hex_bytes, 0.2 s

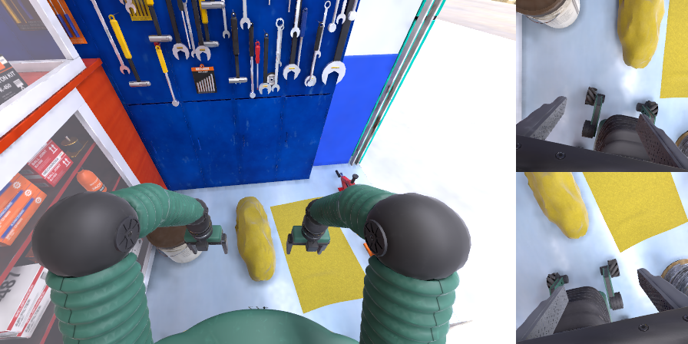R 167 730 289, 0 100 0, 100 0 0, 100. L -172 731 290, 0 100 0, 100 0 0, 100. Base. Head 0 47. Camera 1478, 0 73 68, 100 0 0

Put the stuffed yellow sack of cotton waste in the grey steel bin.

80080080080080080016E8008008008008008001699AD824809800800
